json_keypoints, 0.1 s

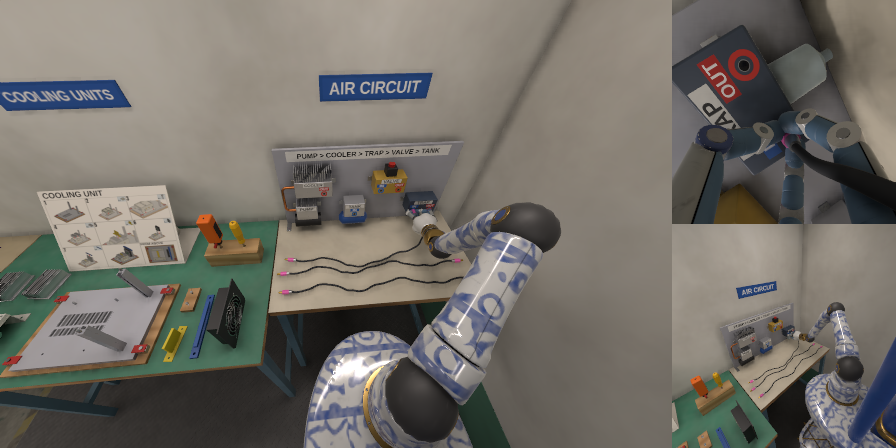R 670 -250 96, 96 -7 -28, -9 86 -50, 7, tips 0 -7 142, 11 -3 144, -6 16 144. Base. Camera 16 144 736, 69 -6 -72, -9 -100 0
{"arm": {"points": [555.1, -242.4, 129.7, 671.1, -262.1, 102.7, 668.6, -238.5, 88.9], "thumb": [0.0, -7.1, 142.2], "index": [10.9, -2.6, 144.2], "middle": [-6.1, 15.9, 143.7]}, "base": [0.0, 0.0, 0.000]}

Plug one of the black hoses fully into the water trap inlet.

{"arm": {"points": [557.1, -240.8, 126.5, 673.8, -265.2, 102.4, 670.2, -231.9, 82.8], "thumb": [0.0, 11.1, 131.2], "index": [-19.1, -10.7, 122.3], "middle": [16.9, -10.0, 123.3]}, "base": [0.5, -0.1, 0.001]}
